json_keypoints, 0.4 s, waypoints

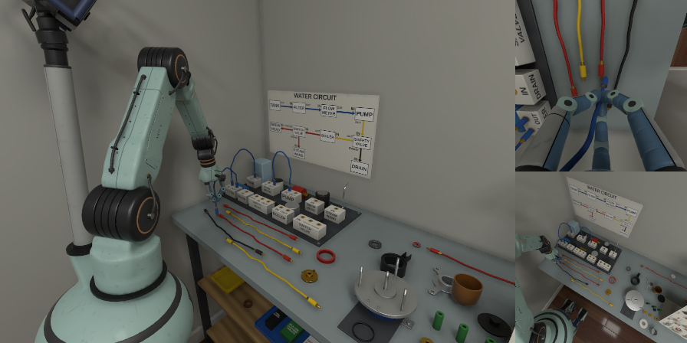R 371 261 82, 5 -5 -100, -85 52 -7, 1, tips 0 -7 148, 5 3 147, -11 7 148. Base. Camera -154 -593 590, 62 69 -38, 73 -68 -5
{"arm": {"points": [365.5, 267.3, 201.6, 380.4, 256.0, 82.6, 362.4, 266.9, 81.2], "thumb": [0.0, -7.3, 147.8], "index": [4.7, 2.9, 147.2], "middle": [-10.7, 6.9, 148.1]}, "base": [0.0, 0.0, 0.000]}

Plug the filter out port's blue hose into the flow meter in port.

{"arm": {"points": [357.8, 291.0, 183.7, 376.8, 273.7, 65.1, 349.6, 297.1, 62.8], "thumb": [0.0, 12.7, 136.0], "index": [-16.8, -9.9, 130.7], "middle": [14.8, -8.6, 131.2]}, "base": [0.0, 0.1, 0.000]}
